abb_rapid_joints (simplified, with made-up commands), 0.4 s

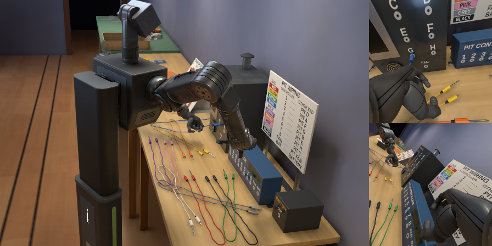R joints 29 127 -82 132 -126 -24 -158, 300 -402 246, 31 14 -94, 85 40 34, 13, tips 14 22 91, 14 58 91, 6 37 62, -9 34 56, -18 33 50. L joints 69 40 -104 100 44 -29 82, 493 41 96, -20 -46 -86, -97 22 11, 13, tips 14 -21 91, 14 -58 91, 5 -37 62, -9 -34 56, -18 -33 50. Torso joints 836. Base. Camera -834 -1218 994, 64 65 -42, 73 -68 5
T_ROB_R: MoveAbsJ [28.9,126.8,-81.8,131.7,-126.2,-24.4,-157.7], v10, fine, tool0;
T_ROB_R: g_MoveTo 13.2;
T_ROB_R: Set_thumb [14.0,21.5,90.7];
T_ROB_R: Set_index [14.4,57.7,91.5];
T_ROB_R: Set_middle [5.6,37.0,62.0];
T_ROB_R: Set_ring [-8.5,34.0,55.6];
T_ROB_R: Set_little [-18.2,32.9,49.7];
T_ROB_L: MoveAbsJ [69.3,40.0,-104.3,99.9,44.4,-28.7,82.4], v10, fine, tool0;
T_ROB_L: g_MoveTo 13.3;
T_ROB_L: Set_thumb [14.3,-21.3,90.5];
T_ROB_L: Set_index [14.2,-57.5,91.4];
T_ROB_L: Set_middle [5.4,-36.8,62.2];
T_ROB_L: Set_ring [-8.6,-33.7,55.6];
T_ROB_L: Set_little [-18.0,-33.2,50.2];
Set_torso [835.8];
Set_base [0.0,0.0,0.0];

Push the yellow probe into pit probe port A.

T_ROB_R: MoveAbsJ [28.9,126.7,-81.8,131.7,-126.3,-24.4,-157.6], v10, fine, tool0;
T_ROB_R: g_MoveTo 13.3;
T_ROB_R: Set_thumb [14.1,22.0,90.7];
T_ROB_R: Set_index [14.1,57.2,91.4];
T_ROB_R: Set_middle [5.6,36.8,61.5];
T_ROB_R: Set_ring [-8.5,34.0,55.7];
T_ROB_R: Set_little [-17.9,33.0,49.0];
T_ROB_L: MoveAbsJ [51.8,34.5,-91.7,91.6,17.3,-32.5,98.1], v200, fine, tool0;
T_ROB_L: Set_thumb [13.9,-21.1,90.5];
T_ROB_L: Set_index [14.1,-57.5,91.4];
T_ROB_L: Set_middle [5.4,-37.0,61.9];
T_ROB_L: Set_ring [-8.7,-33.6,54.8];
T_ROB_L: Set_little [-17.5,-32.6,49.3];
Set_base [0.0,-0.1,0.0];
